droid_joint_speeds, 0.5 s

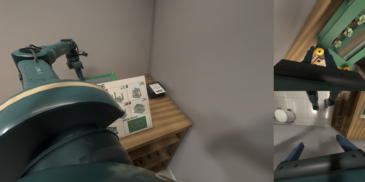R joints 131 39 -94 114 -52 97 -104, 329 -126 383, 0 0 -100, 0 100 0, 110. L joints 67 102 -79 44 -79 85 -50, 149 802 171, 0 0 -100, 14 -99 -1, 35. Torso joints 481. Base. Head 53 38. Camera 82 68 541, 47 62 -62, 80 -61 0

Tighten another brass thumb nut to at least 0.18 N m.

[0.00, 0.00, 0.00, 0.00, 0.00, 0.00, 0.00, 0.00, -0.02, 0.00, 0.01, 0.00, 0.00, 0.01, 2.03, 0.68, 0.001, 0.000, 0.000, 0.000, 0.00, 0.00]
